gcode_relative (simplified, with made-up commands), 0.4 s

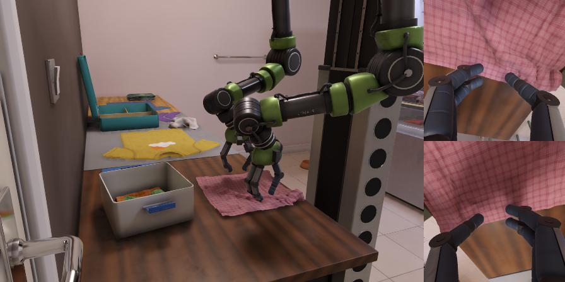R 229 -117 46, 0 0 -100, 96 -27 0, 33, tips 0 -25 145, 12 25 146, -12 25 146. L 232 87 45, 0 0 -100, -97 -24 0, 33, tips 0 26 145, 12 -25 146, -12 -25 146. Base. Camera 627 792 425, -31 -91 -28, -95 32 1

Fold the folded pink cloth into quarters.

T1 G91 G1 X0.3 Y-1.1 Z-18.9 A0.0 B0.0 C0.0 S35.8
T2 G91 G1 X0.8 Y1.0 Z-19.0 A0.1 B-0.2 C-0.3 S36.0
